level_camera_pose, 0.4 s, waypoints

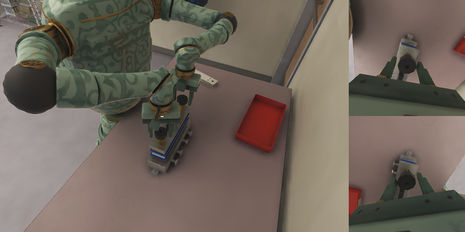R -19 572 474, 0 100 0, -100 0 -7, 53. L 56 573 645, 0 100 0, 95 0 -33, 54. Base. Camera 752, 3 72 70, 100 -5 0
R495643369500600500400500493053 L514643411500600500595500467054 B500500500

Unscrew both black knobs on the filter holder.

R495643369500600500400500493003 L514643411500600500594500467002
